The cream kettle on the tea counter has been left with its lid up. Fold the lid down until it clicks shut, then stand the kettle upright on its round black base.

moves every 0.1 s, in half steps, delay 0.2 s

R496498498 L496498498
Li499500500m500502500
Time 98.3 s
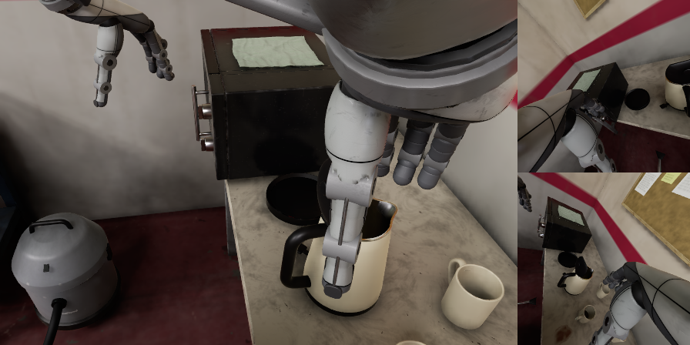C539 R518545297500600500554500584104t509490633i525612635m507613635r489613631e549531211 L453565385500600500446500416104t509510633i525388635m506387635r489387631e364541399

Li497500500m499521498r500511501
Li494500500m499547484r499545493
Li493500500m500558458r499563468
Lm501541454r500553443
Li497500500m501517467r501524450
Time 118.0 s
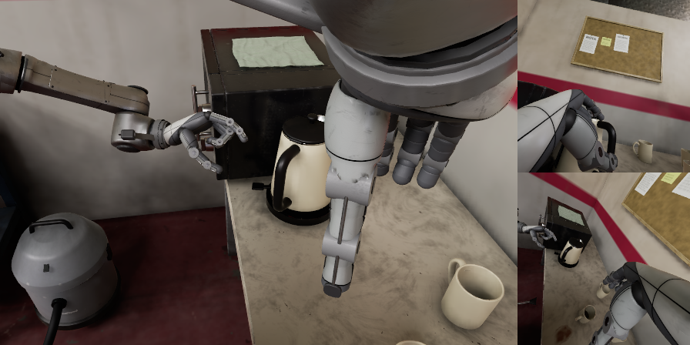C539 R518545297500600500554500584104t509490633i525612635m507613635r489613631e549531211 L485615412576537447437560451043t512490634i516408635m507453580r489456571e367565403

done
